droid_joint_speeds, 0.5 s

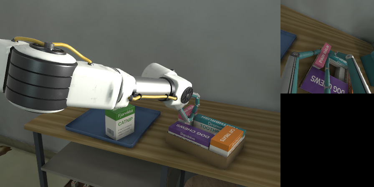R joints 118 108 -125 79 -86 23 -102, 505 -795 94, 72 -30 -63, -37 -93 2, 18, tips 0 -33 199, 6 3 198, -6 3 198. Torso joints 259. Base. Camera -368 -848 510, 89 26 -38, 29 -96 4

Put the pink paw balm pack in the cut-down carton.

[0.00, 0.00, 0.00, 0.00, 0.00, 0.00, 0.00, 0.79, 0.000, -0.064, 0.009, 0.022, 0.028, 0.005, -0.020, 0.026, 0.006, 0.000, 0.000, 0.000, 0.000]
